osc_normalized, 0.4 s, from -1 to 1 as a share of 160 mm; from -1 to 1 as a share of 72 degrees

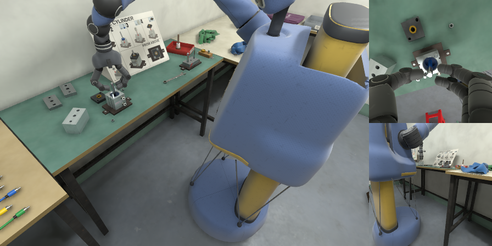R 607 248 906, 1 0 -100, -51 -86 -1, 25, tips 0 -26 159, 15 24 161, -15 20 159. Base. Camera -19 752 1420, 33 -64 -69, -87 -49 4

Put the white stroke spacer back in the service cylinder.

[0.000, 0.000, 0.021, 0.000, 0.000, 0.000, 0.64, 0.000, -0.010, 0.000, 0.000, 0.002, -0.006, 0.000, 0.016, 0.005, 0.000, 0.000, 0.000]
